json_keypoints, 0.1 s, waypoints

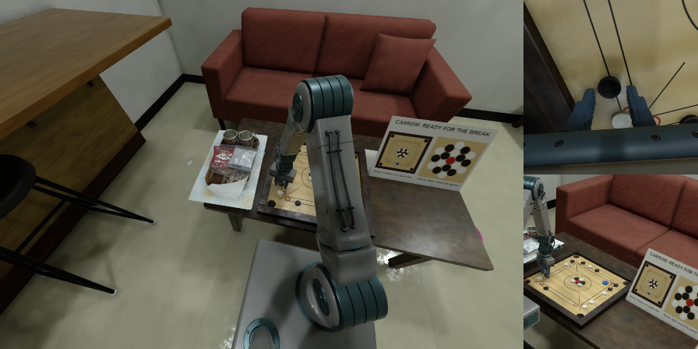R 480 183 510, -1 -1 -100, -21 -98 1, 38. Base. Camera -6 167 1266, 56 13 -82, 23 -97 0
{"arm": {"points": [481.1, 183.9, 630.2, 486.2, 211.7, 510.0, 474.0, 154.9, 510.4]}, "base": [0.0, 0.0, 0.000]}

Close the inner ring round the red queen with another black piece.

{"arm": {"points": [481.2, 184.1, 630.9, 486.3, 211.8, 510.7, 474.1, 155.0, 511.1]}, "base": [0.4, 0.0, 0.000]}
